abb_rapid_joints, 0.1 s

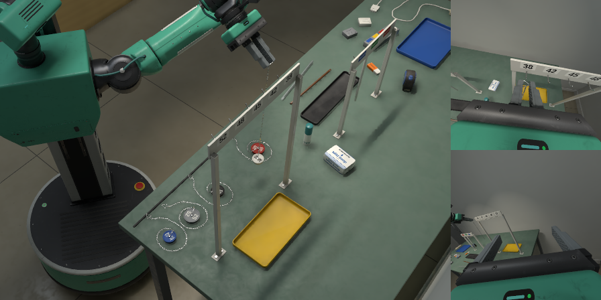R joints 72 24 -13 122 -107 79 27, 514 -94 522, 54 84 -7, 83 -54 -15, 110. L joints 52 115 -4 111 -93 92 43, 356 620 517, 64 48 -61, 60 -80 0, 14. Torso joints 533. Camera 1330 294 1442, -61 13 -78, 23 97 -1
T_ROB_R: MoveAbsJ [71.6,24.2,-12.9,121.6,-107.0,78.5,26.7], vmax, fine, tool0;
T_ROB_R: g_MoveTo 110.0;
T_ROB_L: MoveAbsJ [52.4,115.0,-4.3,111.3,-92.9,92.2,43.2], vmax, fine, tool0;
T_ROB_L: g_MoveTo 13.9;
Set_torso [532.7];

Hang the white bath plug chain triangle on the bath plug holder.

T_ROB_L: MoveAbsJ [52.7,114.1,-5.9,111.2,-94.3,91.3,43.2], vmax, fine, tool0;
T_ROB_L: g_MoveTo 11.8;
